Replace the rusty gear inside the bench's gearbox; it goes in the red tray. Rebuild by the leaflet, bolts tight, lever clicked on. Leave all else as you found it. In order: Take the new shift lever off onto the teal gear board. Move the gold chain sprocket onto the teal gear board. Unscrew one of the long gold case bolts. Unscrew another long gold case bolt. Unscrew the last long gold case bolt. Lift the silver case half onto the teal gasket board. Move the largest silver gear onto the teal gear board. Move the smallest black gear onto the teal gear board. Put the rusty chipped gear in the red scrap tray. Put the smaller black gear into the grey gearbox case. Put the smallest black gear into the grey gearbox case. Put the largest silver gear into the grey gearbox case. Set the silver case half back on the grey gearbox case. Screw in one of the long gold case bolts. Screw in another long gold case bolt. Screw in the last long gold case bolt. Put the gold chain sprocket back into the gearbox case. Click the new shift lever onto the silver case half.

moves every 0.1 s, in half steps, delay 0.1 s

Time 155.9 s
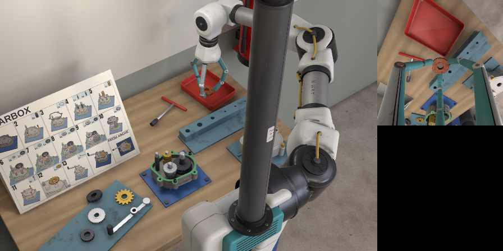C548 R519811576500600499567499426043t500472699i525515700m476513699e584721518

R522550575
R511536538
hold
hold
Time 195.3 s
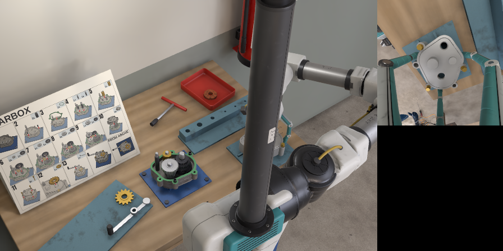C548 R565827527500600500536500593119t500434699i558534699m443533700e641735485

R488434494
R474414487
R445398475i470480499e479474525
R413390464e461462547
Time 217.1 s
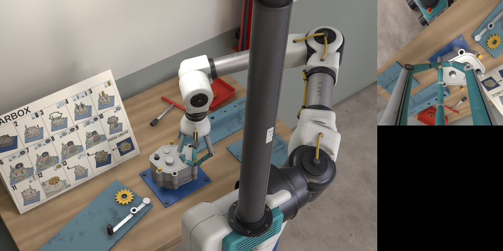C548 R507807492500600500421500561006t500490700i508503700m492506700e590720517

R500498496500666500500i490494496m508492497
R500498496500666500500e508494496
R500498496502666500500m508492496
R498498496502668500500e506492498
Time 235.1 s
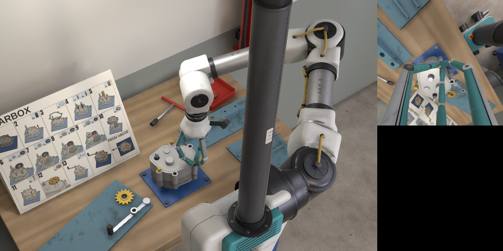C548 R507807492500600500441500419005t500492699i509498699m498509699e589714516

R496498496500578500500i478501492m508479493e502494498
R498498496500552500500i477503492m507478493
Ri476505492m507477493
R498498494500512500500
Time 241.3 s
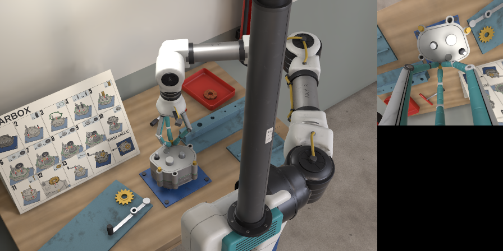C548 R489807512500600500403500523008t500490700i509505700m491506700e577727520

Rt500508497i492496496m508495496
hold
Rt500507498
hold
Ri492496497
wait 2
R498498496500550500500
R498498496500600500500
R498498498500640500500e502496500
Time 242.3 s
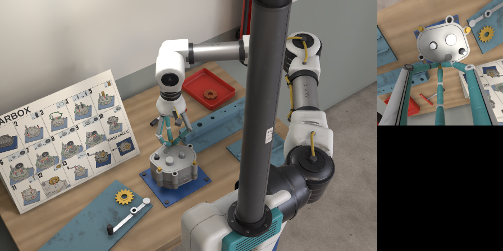C548 R489807512500600500404500527006t500491699i508504699m492505699e577727520

R498498498500658500500
R498498498500664500500
R500498498500666500500e504492498
R500498498500666500500
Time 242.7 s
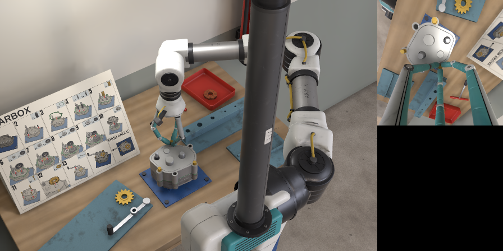C548 R489807512500600500451500587006t500491699i508504699m491505699e577727520

R500498498502666500500
R500498496502666500500
R500498496500668500500e504492498
R500498496500668500500
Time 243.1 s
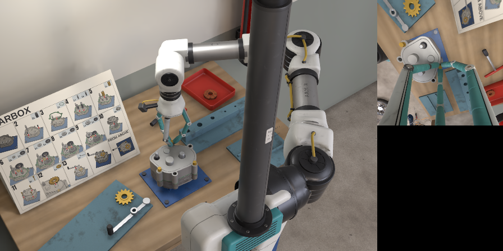C548 R489807512500600500537500593006t500491699i508504699m492505699e577725520

R500498498500668500500
R500498496500666500500
R500498496500666500500e504498500
R500498496500666500500
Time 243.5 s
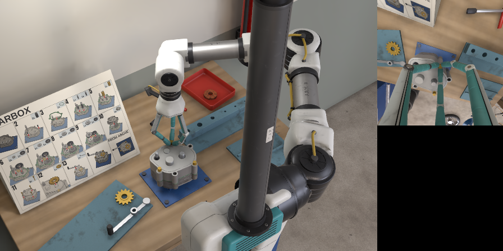C548 R489807512500600500596500529006t500491699i509504699m492506698e577724519

R500498496500668500500e502488498
R500498496500668500500t500506498m505494498
R500498496500668500500
R500498496500666500500
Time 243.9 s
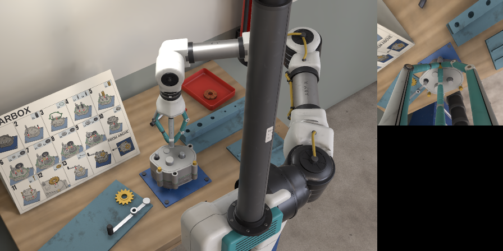C548 R489807512500600500582500443006t500491699i509504699m492506698e577723519

R498498496500666500500e500496500
R498498496500666500500
R498498496500666500500
R498498496500668500500e502488498
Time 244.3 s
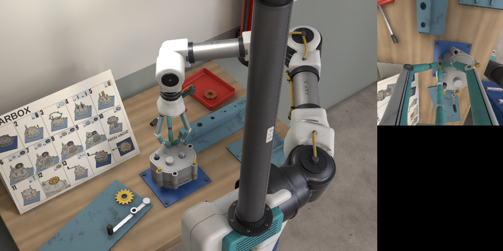C548 R489807512500600500507500400006t500491699i508504699m492505699e577722519

R498498496500668500500
R498498496500668500500
R498498496500650500500t500505498i494498498m505497498
R498498498500568500500t500502499i498499499m502499499
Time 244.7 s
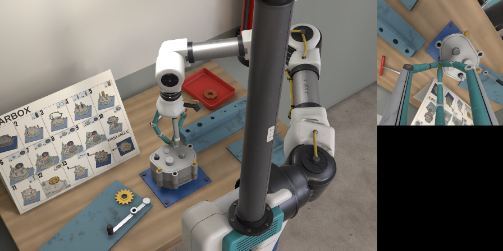C548 R489807512500600500427500432006t500490699i508504699m491504699e576720519

R500498498500470500500t500499500i501500500m500501500e506502500
R500498498500394500500t500499500i501501500m499501500
R500498498500354500500t500498500i502501500m498501500
R500496498500340500500t500498500i502501500m498501500
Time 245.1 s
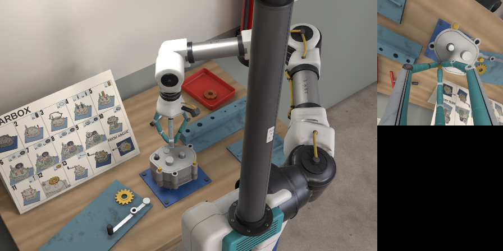C548 R489808512500600500420500441009t500489699i509504699m490505699e576720519

R500496496500336500500i502501500e508508500
R500496496500334500500t500499500
R498498498500334500500t500499500i501501500
R498500498502334500500m499501500
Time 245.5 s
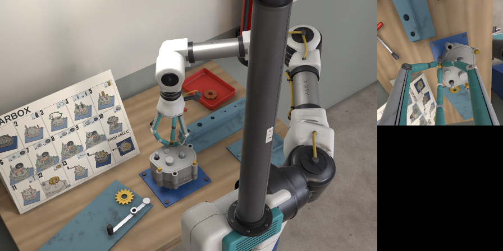C548 R489807512500600500493500400013t500487699i512506699m488506699e577721519

R498498498502334500500
R500498498502332500500i500501500e504506500
R500498496500332500500
R500498496500332500500
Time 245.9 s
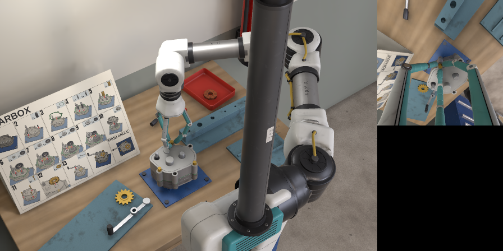C548 R489807512500600500573500432015t500486699i512506699m488507699e577723519

R500498496500334500500
R500498498500334500500
R498496498500334500500e504504500
R498496498502334500500
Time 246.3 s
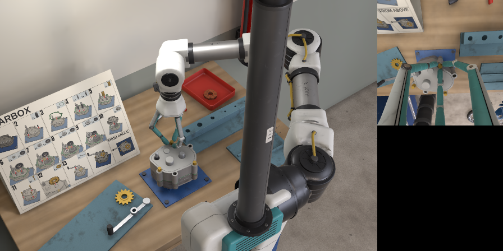C548 R489807512500600500599500515015t500486699i512507699m488507699e577725519

R498498498502332500500
R500498496500332500500
R500498498500332500500
R500498498500334500500e504506500
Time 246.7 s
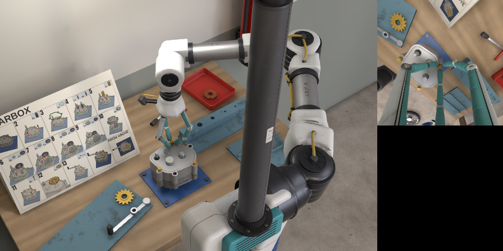C548 R489807512500600500550500587015t500486699i512507699m488507699e577725520

R500498498500334500500t500503500i498499500m501499500
R500496496500334500500t500505500i497498500m503498500
R500496496500334500500t500505500i497498500
R500498496502334500500t500505500i497498500m503498500
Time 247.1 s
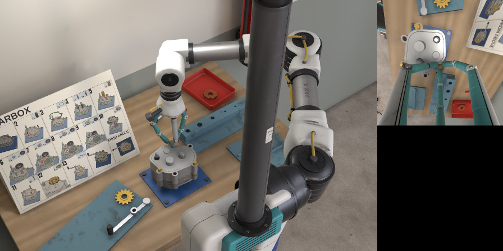C548 R489807512500600500464500593011t500489699i510506699m489506699e577726520

R498498498502342500500t500499500i496498500m500501500e502504500
R498498498502382500500t500501500i500499500m501500500
R498498498500430498500t500506498i496497498m506497498
Rt500510497i493495497m509495497
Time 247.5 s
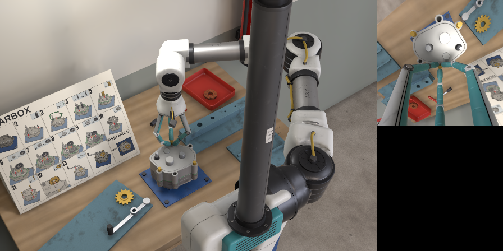C548 R489807512500600500407500536009t500489700i508505700m489506699e577727520

Rt500507498i496497498m506497498
Ri496496498m505497498
Rt500505498
R498498498500508500500
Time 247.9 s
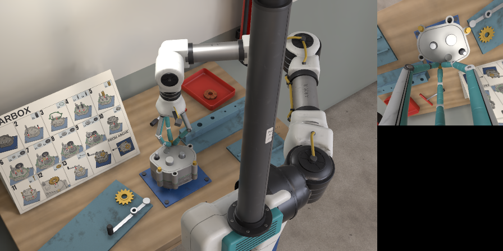C548 R489807512500600500403500523006t500491700i508505699m491505699e577727520

R498498498500550500500
R498498498500598500500
R500498498502636500500
R500498496502656500500e504494500
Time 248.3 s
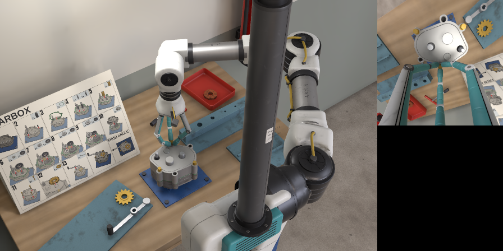C548 R489807512500600500409501542006t500491700i509504699m491506699e577727520

R500498496502662500500t500507498i494498498m503495499
R498498496500666502500i492498497m504494498
R498498498500666502500t500507497i492497497m505493497
R500498498500668502500e506496498
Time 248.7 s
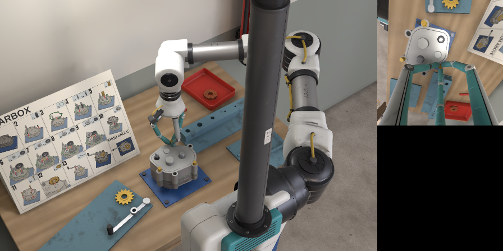C548 R489807512500600500471500596006t500492699i508504699m491506699e577726520

R500498498500668500500
R500496498500668500500t500507498
R500498496500666500500e502490498
R500498496500666500500
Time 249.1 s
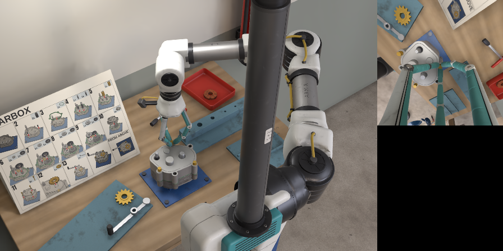C548 R489807512500600500557500582006t500491699i508504699m492506699e577726520

R500496496500666500500
R500498496500668500500i492497497m504493498
R500498496500668500500e502492498
R500498496500668500500
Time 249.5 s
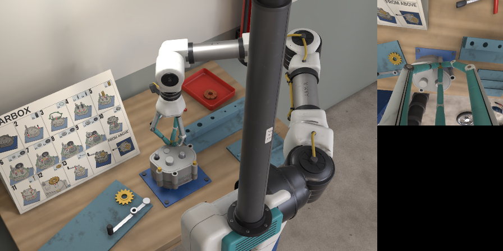C548 R489807512500600500600500507006t500491699i509504699m492505699e577724519

R500496496500666500500
R500498496500666500500
R500498496500666500500e500492500
R498498496500666500500
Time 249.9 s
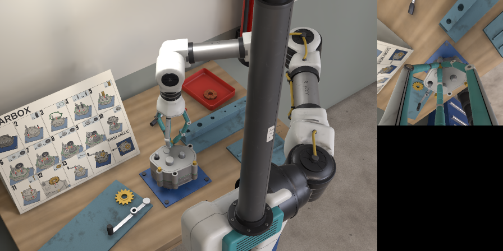C548 R489807512500600500568500426006t500491699i509504699m491504699e577723519

R498498496500668500500
R498496496500668500500
R498496496500668500500e502488498
R498498496500666500500
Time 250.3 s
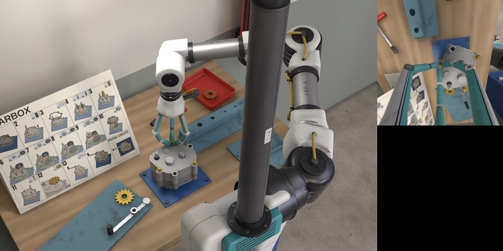C548 R489807512500600500485500401006t500491699i508504699m491504699e577722519

R498498496500666500500
R498498496500650500500t500506498i494498498m504496498
R498498496500568500500t500502499i498499499m501499499
R498496498500472500500t500499500i501500500m500501500e506504500
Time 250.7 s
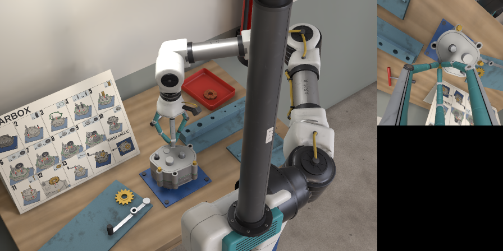C548 R489808512500600500414500449006t500491699i508504699m491504699e576720519

R498498498500394500500t500499500i501501500m499501500
R500498498500354500500t500499500i502501500m498501500
R500498498500340500500t500498500i502501500m498501500e510508500
R500498498500336500500i502501500m498501500
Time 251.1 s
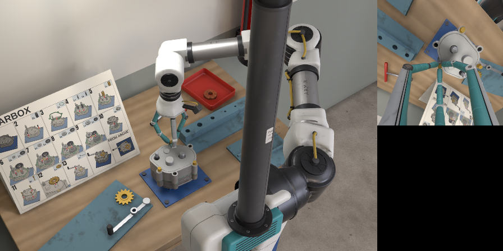C548 R489807512500600500433500426010t500488700i510505699m489505699e576721519

R500496496500334500500m500501500
R500498496500334500500t500498500m500501500
R500498498500334500500
R498498498502334500500e506506500
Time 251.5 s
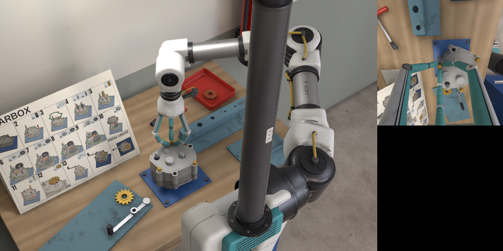C548 R489807512500600500515500401014t500487700i512506699m488506699e577722519

R498496498502332500500i501501501m499501501
R498498496502332500500
R500498496500332500500
R500498498500334500500
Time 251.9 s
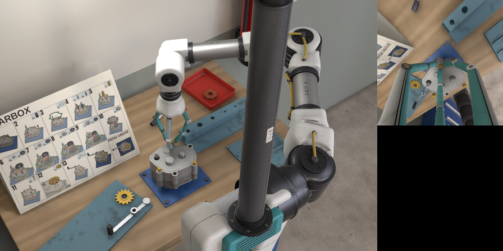C548 R489807512500600500587500450016t500485700i513507700m487507700e577723519

R500498498500334500500e504506500
R500496498500334500500
R500498496502332500500
R498496498500332500500
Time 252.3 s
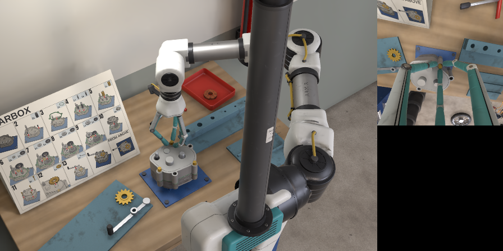C548 R489807512500600500593500536017t500485700i513507700m487507700e577724519

R500498498500332500500
R500498498500334500500e504506500
R500498496500334500500
R500498496500334500500t500504500i496498500m503498500
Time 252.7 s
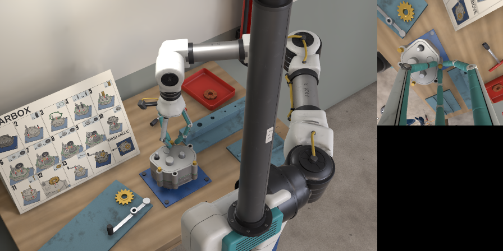C548 R489807512500600500530500596017t500485700i513507700m487507700e577726520

R498498496500334500500t500506500i494497500m505497500
R498498498502334500500t500506500m505497500e502506500
R498498498502332500500t500506500i498499500m501500500
R500498498500340500500t500504499i495497498m505498498
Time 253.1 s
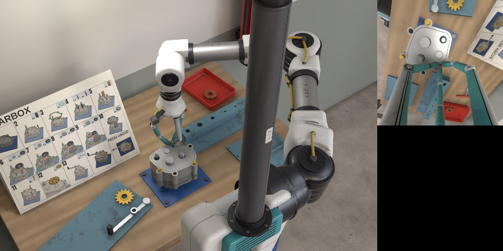C548 R489807512500600500444500583008t500490700i509505700m490505700e577727520

R500498498500382500500t500508497i490494496m510495496
R500498498500432500500m511494496
hold
Rm510495496
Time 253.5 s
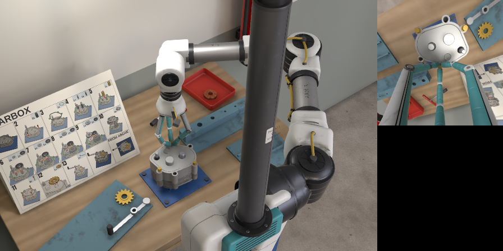C548 R489807512500600500404500528005t500492700i507505700m491505700e577728520

R498498498
hold
R498498498500508500500
R498498498500550500500
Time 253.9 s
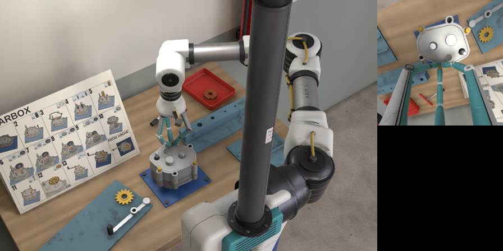C548 R489807512500600500403500523005t500491700i507505700m491504700e577728520

R498498498500598500500e502496500
R498498498500636500500
R498498498500654500500
R500498498500662500500e502490498
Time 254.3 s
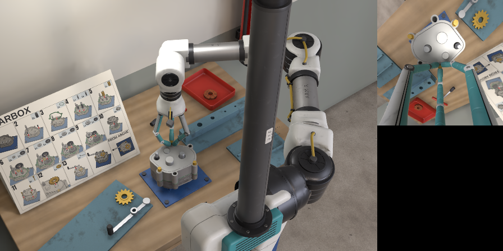C548 R489807512500600500419500559005t500491700i508504700m491505700e577727520

R500498498500666500500
R500498498500668500500
R500498496500668500500t500508497i489496496m509493497
R500498498500666500500
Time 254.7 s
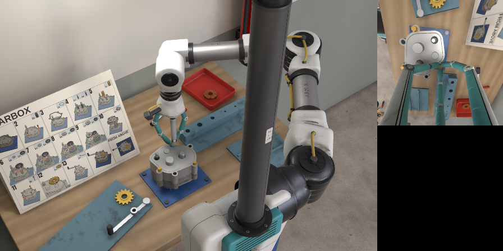C548 R489807512500600500494500600005t500491700i508504700m492506700e577726520

R500498496500666500500e504496500
R500498496500666500500
R500498496500666500500m508492496
R500498496500668500500e502490498
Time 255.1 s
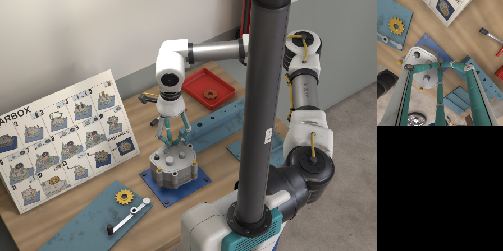C548 R489807512500600500574500567005t500492700i508504700m492505700e577725520

R500498496500668500500
R500498496500668500500
R500498496500666500500
R500498496500666500500e500496500
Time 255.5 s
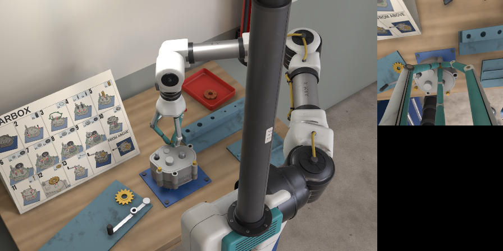C548 R489807512500600500599500484005t500491700i508504700m492505700e577724519

R498498496500666500500
R498498496500668500500i493498497
R498498496500668500500e500488498
R500498496500668500500
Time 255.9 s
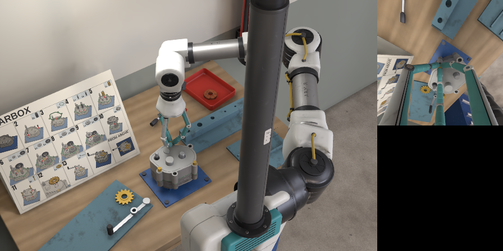C548 R489808512500600500550500413003t500492699i506504699m492504699e577723519

R500498496500666500500
R498498496500666500500
R498498496500666500500
R498498498500666500500i492495497
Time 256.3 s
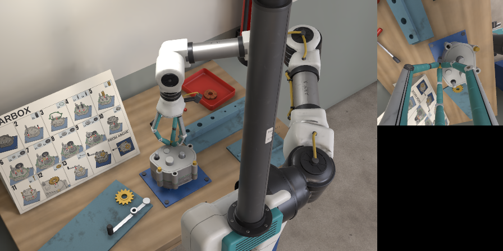C548 R489808512500600500463500407005t500491700i507505699m491503700e577721519

R498498498500650500500t500507498i493496498m506496498e504488498
R498498498500568500500t500502499i498499499m502499499
R498498498500472500500t500499500i500501500m499500500
R498498496500394500500t500499500i501501500m499500500
